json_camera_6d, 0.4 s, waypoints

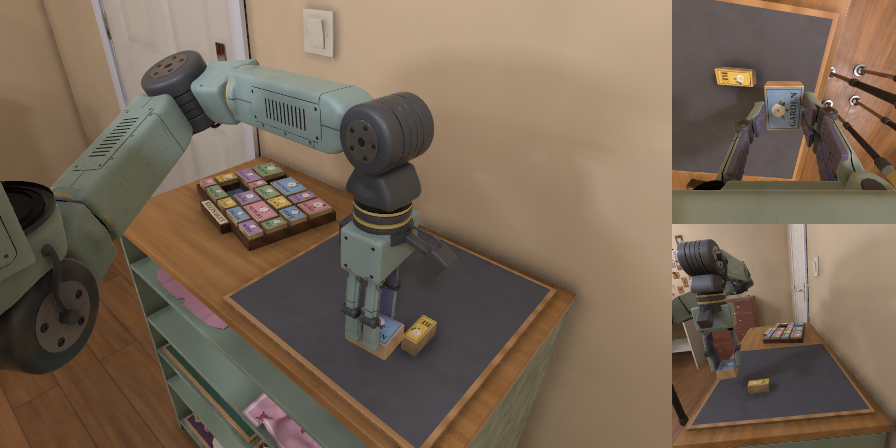R 50 120 556, 0 85 53, -60 43 -67, 45. Base. Camera 494, 0 -84 -53
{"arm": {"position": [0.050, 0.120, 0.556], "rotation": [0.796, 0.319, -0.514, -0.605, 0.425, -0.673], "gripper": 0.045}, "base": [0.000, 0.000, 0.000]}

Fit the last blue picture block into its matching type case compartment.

{"arm": {"position": [-0.024, 0.048, 0.662], "rotation": [0.745, 0.359, -0.562, -0.667, 0.397, -0.630], "gripper": 0.035}, "base": [0.000, 0.000, 0.000]}
